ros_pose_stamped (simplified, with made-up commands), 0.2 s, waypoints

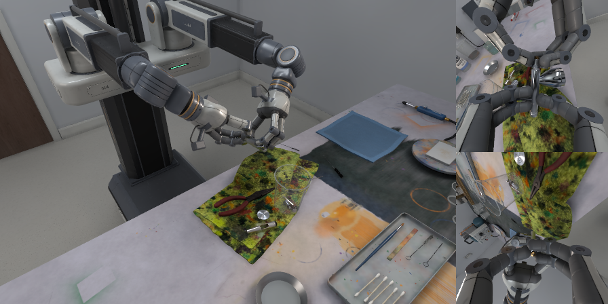R 706 4 132, 27 69 -67, -78 -25 -57, 0, tips 0 -10 130, 12 2 128, -12 11 131. L 719 34 101, 33 -73 -60, -91 -6 -42, 5, tips 0 15 130, 12 -7 131, -12 -7 131. Camera 1149 -351 543, -65 44 -62, 59 81 -3
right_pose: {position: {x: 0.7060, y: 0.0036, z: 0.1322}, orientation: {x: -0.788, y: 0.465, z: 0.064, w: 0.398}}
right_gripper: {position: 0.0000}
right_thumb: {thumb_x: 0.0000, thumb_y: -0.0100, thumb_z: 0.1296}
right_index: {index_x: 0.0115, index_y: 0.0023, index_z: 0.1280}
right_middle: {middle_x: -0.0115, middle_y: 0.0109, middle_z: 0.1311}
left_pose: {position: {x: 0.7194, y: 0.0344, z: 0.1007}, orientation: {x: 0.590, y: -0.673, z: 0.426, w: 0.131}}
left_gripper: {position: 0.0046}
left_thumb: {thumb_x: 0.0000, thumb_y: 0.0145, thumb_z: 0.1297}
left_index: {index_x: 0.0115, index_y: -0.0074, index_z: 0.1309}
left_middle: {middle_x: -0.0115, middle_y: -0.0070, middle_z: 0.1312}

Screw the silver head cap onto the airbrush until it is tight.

right_pose: {position: {x: 0.7061, y: 0.0019, z: 0.1306}, orientation: {x: -0.728, y: 0.555, z: 0.109, w: 0.388}}
right_thumb: {thumb_x: 0.0000, thumb_y: -0.0050, thumb_z: 0.1262}
right_index: {index_x: 0.0115, index_y: 0.0024, index_z: 0.1279}
right_middle: {middle_x: -0.0115, middle_y: 0.0042, middle_z: 0.1277}
left_pose: {position: {x: 0.7182, y: 0.0344, z: 0.1016}, orientation: {x: 0.589, y: -0.674, z: 0.427, w: 0.132}}
left_gripper: {position: 0.0000}
left_thumb: {thumb_x: 0.0000, thumb_y: -0.0034, thumb_z: 0.1188}
left_index: {index_x: 0.0115, index_y: 0.0100, index_z: 0.1167}
left_middle: {middle_x: -0.0115, middle_y: 0.0100, middle_z: 0.1175}
